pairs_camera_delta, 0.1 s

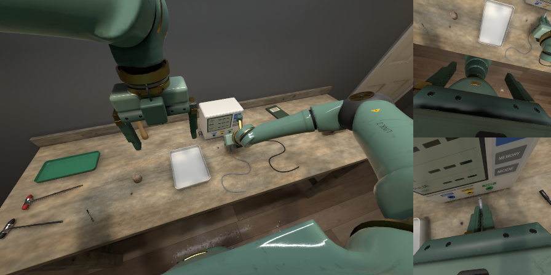R 116 8 715, -19 6 98, 96 -21 19, 6. L -88 1 302, 0 68 74, 96 -20 19, 110. Camera 1416, 0 -68 -74

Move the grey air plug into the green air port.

R: position x=+19 y=-8 z=+7 rotation rx=+0.1 ry=+0.0 rz=+0.0 grip=-6 | L: position x=+0 y=+0 z=+0
